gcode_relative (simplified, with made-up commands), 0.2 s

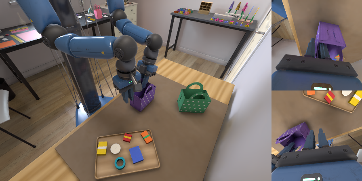R 512 -116 149, 1 1 -100, -24 -97 -1, 16. L 468 40 95, -1 -34 -94, 100 -1 0, 16. Base. Camera 768 -385 552, -45 56 -69, 77 64 2

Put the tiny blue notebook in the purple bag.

T1 G91 G1 X10.6 Y-7.7 Z7.8 A3.4 B-3.4 C-18.3 S22.9
T2 G91 G1 X1.2 Y16.0 Z27.9 A0.4 B0.6 C0.0 S16.4
